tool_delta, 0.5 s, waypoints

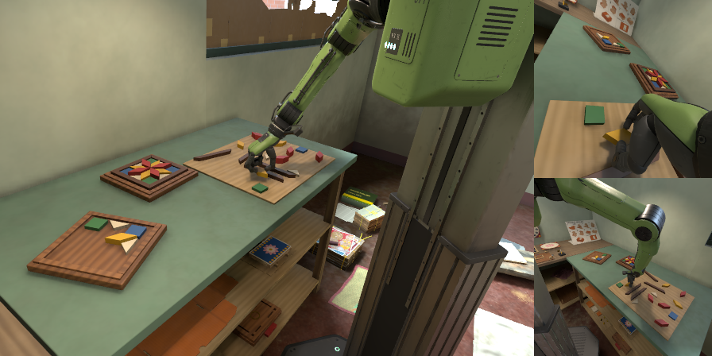R 25 537 1049, 7 100 -2, -95 6 -31, 12, tips 17 27 107, 17 65 108, 6 44 68, -10 40 60. Base. Camera 572, 4 47 88, 100 -9 0

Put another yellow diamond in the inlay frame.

R509589456492495504488t500503498i500495498m500501497r500501498
